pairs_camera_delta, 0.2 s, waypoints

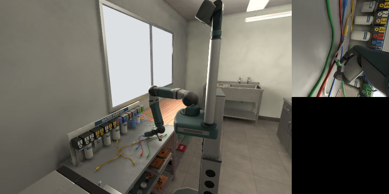R 24 406 1424, 0 45 89, -100 4 -2, 3, tips 18 34 104, 19 60 105, 6 44 73. Base. Camera 768, -4 -97 -25

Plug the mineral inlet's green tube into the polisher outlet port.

position x=+0 y=+4 z=+1 rotation rx=+0.0 ry=+0.1 rz=+0.0 grip=+3 thumb thumb_x=+0 thumb_y=-5 thumb_z=+3 index index_x=-1 index_y=+5 index_z=+3 middle middle_x=+0 middle_y=+0 middle_z=+2 | base forward=+0 left=+0 turn_left=+0.0
